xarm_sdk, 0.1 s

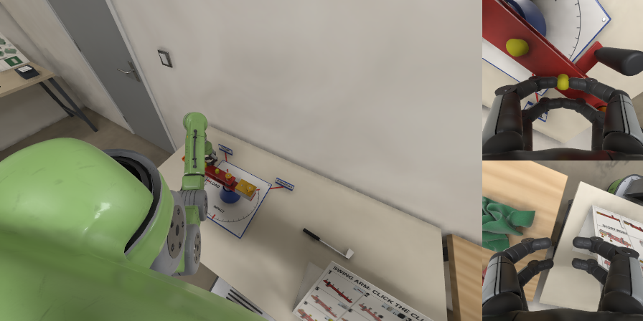R 226 -645 194, 0 0 -100, -31 95 0, 28, tips 18 -22 130, 18 22 130, -18 22 130, -18 -22 130. L 452 449 158, 0 0 -100, -61 79 0, 12, tips 18 14 129, 18 -14 129, -18 -5 130, -18 5 130. Base. Camera 95 35 851, 52 31 -79, 51 -86 0
right.set_servo_cartesian([226.1, -645.3, 194.5, 179.9, 0.2, -161.7])
right.set_gripper_position(190)
right.move_thumb(18.4, -22.3, 130.3)
right.move_index(18.4, 21.9, 130.4)
right.move_middle(-18.4, 21.6, 130.3)
right.move_ring(-18.4, -22.1, 130.4)
left.set_servo_cartesian([452.2, 449.5, 157.9, 179.9, -0.1, -142.2])
left.set_gripper_position(80)
left.move_thumb(18.1, 13.9, 129.2)
left.move_index(18.4, -13.9, 129.4)
left.move_middle(-18.4, -4.9, 130.5)
left.move_ring(-18.4, 5.3, 130.1)
base.move(0.0, 0.0, 0.0)

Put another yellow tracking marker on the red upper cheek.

right.set_servo_cartesian([226.6, -644.6, 195.0, 180.0, 0.1, -161.7])
right.set_gripper_position(191)
right.move_index(18.4, 22.5, 130.5)
right.move_middle(-18.4, 21.6, 130.8)
right.move_ring(-18.4, -22.4, 130.8)
left.set_servo_cartesian([451.8, 448.9, 153.7, 179.9, -0.2, -142.2])
left.set_gripper_position(0)
left.move_thumb(18.1, 13.9, 130.2)
left.move_index(18.4, -13.0, 129.4)
left.move_middle(-18.4, -3.9, 130.4)
left.move_ring(-18.4, 4.3, 130.1)
base.move(0.0, 0.2, 0.0)
